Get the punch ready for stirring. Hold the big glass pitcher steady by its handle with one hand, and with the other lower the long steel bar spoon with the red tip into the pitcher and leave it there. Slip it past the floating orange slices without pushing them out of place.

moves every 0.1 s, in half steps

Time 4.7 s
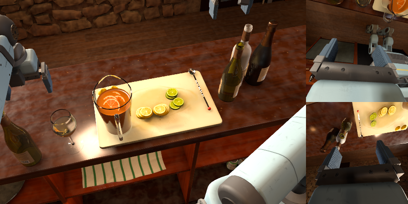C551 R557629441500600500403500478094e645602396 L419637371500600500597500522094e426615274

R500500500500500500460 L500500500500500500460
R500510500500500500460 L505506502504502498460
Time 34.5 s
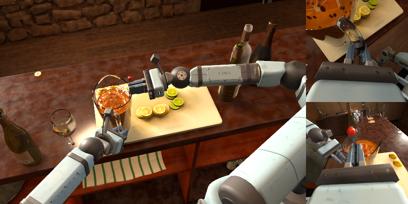C551 R476686415402508480479498598004e621683426 L470716391542557571586501449016e406674270

hold
hold
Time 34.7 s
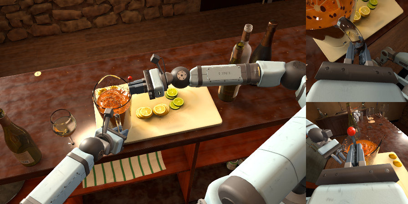C551 R476686415402508480479498598004e621683426 L470716391542557571586501449016e406674270

hold
R501500502498500501510
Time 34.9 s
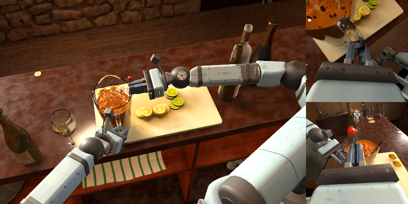C551 R476685415402507480479498598004e621683426 L470716391542557571586501449016e406674270

R501500502498500501508
R498502501500500500500
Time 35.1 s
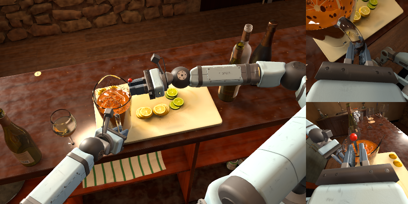C551 R476685415402507480479498598014e622684426 L470716391542557571586501449016e406674270

hold
hold
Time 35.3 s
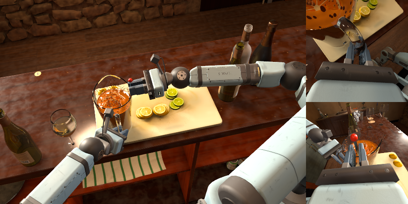C551 R476686415402507480479498598012e621684426 L470716391542557571586501449016e406674270

hold
R501500502500500500524 L501502502
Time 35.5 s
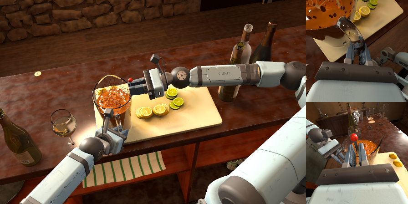C551 R476686415402507480479498598012e621684426 L470716391542557571586501449016e406674270

R500496500
R505494502
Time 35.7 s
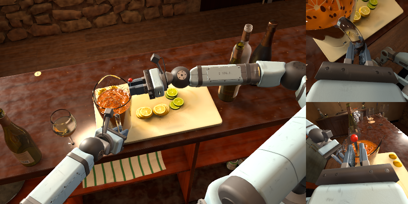C551 R476685415402507480479498598026e621684426 L470716391542557571586501449016e406675270

R518492505
R536488508
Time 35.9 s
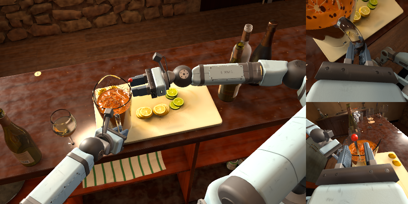C551 R479684416402507480479498598036e623683426 L470716391542557571586501449016e406675270

R554478509
R567468507 L501502502497500497528
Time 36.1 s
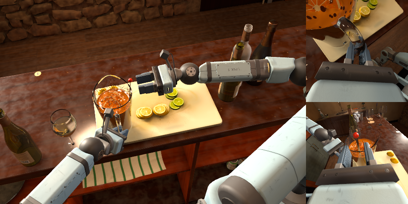C551 R486681417402507480480498598036e629681427 L470716391542557571586501449016e406674270

R574458504
R575452502
